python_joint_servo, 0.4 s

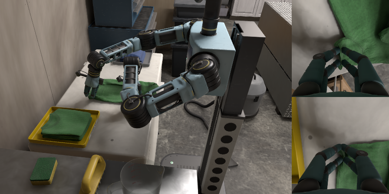R joints 76 1 -82 51 -117 77 -39, 614 4 31, 26 0 -96, 0 -100 0, 0, tips 19 -2 131, 19 7 133, -19 15 130, -19 -1 130. L joints 65 30 -79 115 -110 97 -34, 375 49 43, 0 -1 -100, -43 -90 1, 0, tips 18 9 132, 19 -6 132, -19 -6 132, -19 10 132. Torso joints 695. Base. Camera 193 983 764, 10 -80 -59, -99 -13 1
right.servo_j([1.324, 0.010, -1.439, 0.888, -2.051, 1.339, -0.673])
right.gripper.move(0.000)
right.move_thumb(0.019, -0.002, 0.131)
right.move_index(0.019, 0.007, 0.133)
right.move_middle(-0.019, 0.015, 0.130)
right.move_ring(-0.019, -0.001, 0.130)
left.servo_j([1.141, 0.517, -1.372, 2.002, -1.918, 1.688, -0.595])
left.gripper.move(0.000)
left.move_thumb(0.018, 0.009, 0.132)
left.move_index(0.019, -0.006, 0.132)
left.move_middle(-0.019, -0.006, 0.132)
left.move_ring(-0.019, 0.010, 0.132)
torso.move(0.695)
base.move(0.000, 0.000, 0.000)

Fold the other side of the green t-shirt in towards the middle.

right.servo_j([1.341, 0.052, -1.429, 0.946, -2.040, 1.368, -0.666])
right.move_thumb(0.018, 0.014, 0.122)
right.move_index(0.019, -0.019, 0.117)
right.move_middle(-0.019, -0.004, 0.121)
right.move_ring(-0.019, 0.018, 0.118)
left.servo_j([1.166, 0.459, -1.318, 1.986, -1.870, 1.731, -0.428])
left.move_thumb(0.018, -0.023, 0.112)
left.move_index(0.019, 0.036, 0.097)
left.move_middle(-0.019, 0.036, 0.098)
left.move_ring(-0.019, -0.032, 0.099)
